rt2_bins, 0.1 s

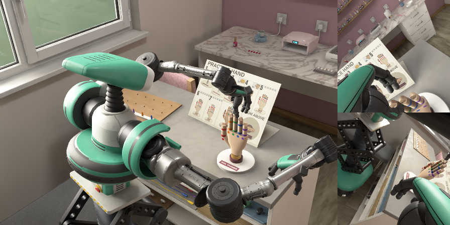R 330 -529 175, 1 0 -100, -6 100 0, 65, tips 15 7 124, 24 87 126, 7 87 125, -10 41 66, -21 39 60. L 476 -218 257, 4 1 -100, -100 -8 -4, 30, tips 15 -24 124, 24 -69 125, 7 -70 125, -10 -40 66, -21 -39 59. Base. Camera -523 -998 1037, 54 66 -52, 75 -65 -5

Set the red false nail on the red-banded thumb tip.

0 128 128 128 128 128 128 80 128 128 128 128 128 128 128 128 128 128 128 128 128 128 128 128 128 128 128 128 128 174 128 128 128 128 128 128 128 128 128 128 128 128 128 128 128 128 128 128
